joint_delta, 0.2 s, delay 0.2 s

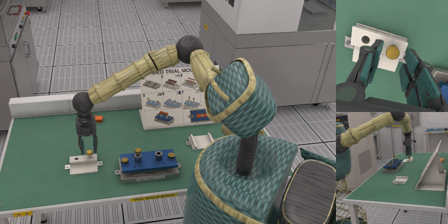R joints 118 33 50 98 -67 -66 99, 777 -155 87, -1 0 -100, -74 -67 1, 40. Torso joints 613. Base. Camera -134 755 1122, 41 -72 -56, -86 -51 3

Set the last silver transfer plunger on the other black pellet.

R492500496498493509500500 B500500500
